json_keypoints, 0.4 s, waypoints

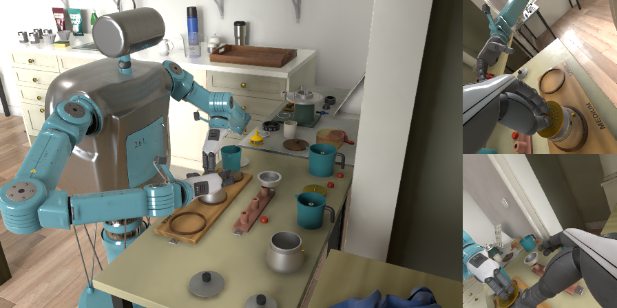R 444 -120 188, -41 86 -31, 90 43 1, 92, tips 15 -7 125, 24 100 126, 6 100 125. L 371 30 113, 0 0 -100, -26 97 0, 3, tips 15 -37 124, 24 -55 125, 6 -56 125. Base. Camera 937 -996 740, -39 81 -44, 90 43 -2
{"right": {"points": [493.3, -222.5, 225.2, 393.5, -143.9, 187.8, 494.3, -95.3, 188.7], "thumb": [15.3, -6.8, 124.5], "index": [24.3, 100.2, 125.7], "middle": [6.4, 100.0, 125.5]}, "left": {"points": [371.3, 30.1, 232.6, 368.1, 41.1, 112.5, 374.1, 18.6, 112.6], "thumb": [15.2, -37.0, 123.8], "index": [23.9, -54.7, 125.1], "middle": [6.2, -56.0, 125.3]}, "base": [0.0, 0.0, 0.000]}

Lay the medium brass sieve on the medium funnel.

{"right": {"points": [492.9, -221.7, 225.2, 393.3, -143.0, 187.8, 493.7, -94.5, 188.7], "thumb": [15.4, -6.7, 124.6], "index": [24.2, 100.1, 125.7], "middle": [6.4, 100.2, 125.5]}, "left": {"points": [371.6, 29.4, 224.0, 368.8, 39.8, 104.0, 374.1, 20.3, 103.9], "thumb": [16.0, -43.2, 121.7], "index": [23.6, -51.6, 123.9], "middle": [6.0, -52.3, 123.8]}, "base": [-0.1, 0.3, 0.000]}
